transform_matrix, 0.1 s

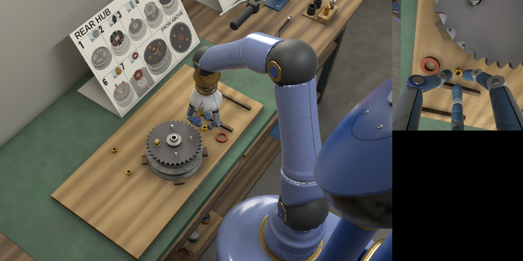R 448 -138 58, 0 0 -100, 99 -15 0, 22, tips 0 -19 147, 16 9 147, -16 9 147. Camera -63 538 1157, 37 -46 -80, -77 -63 0
matrix: 0.148 0.989 -0.004 0.448 0.989 -0.148 -0.001 -0.138 -0.001 -0.004 -1.000 0.058; gripper: 0.022; thumb: 0.000 -0.019 0.147; index: 0.016 0.009 0.147; middle: -0.016 0.009 0.147

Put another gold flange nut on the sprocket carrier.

matrix: 0.150 0.989 -0.003 0.449 0.989 -0.150 -0.002 -0.139 -0.002 -0.003 -1.000 0.056; thumb: 0.000 -0.019 0.146; index: 0.016 0.010 0.146; middle: -0.017 0.009 0.147
